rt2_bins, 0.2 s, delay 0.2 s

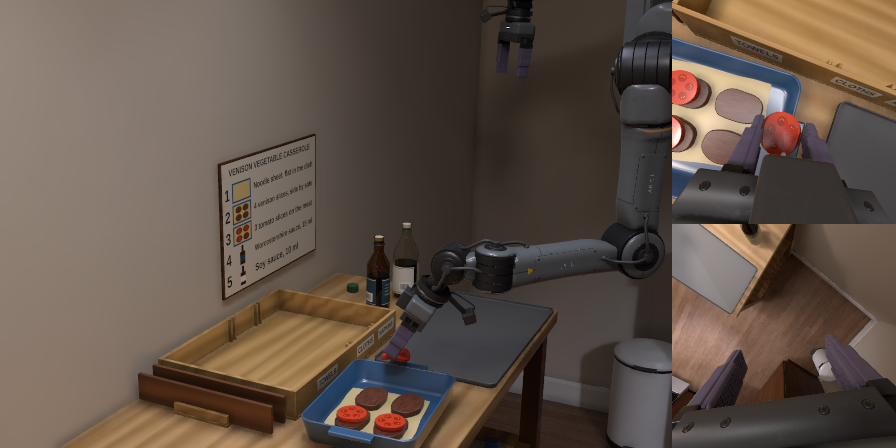R 446 -300 565, 6 2 -100, 71 -70 3, 94. L 435 456 96, 49 8 -87, 17 -99 0, 47. Base. Camera -175 1927 790, 43 -86 -27, -89 -45 0

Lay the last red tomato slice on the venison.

0 128 128 128 128 128 128 0 132 147 109 128 128 131 128 128 128 128
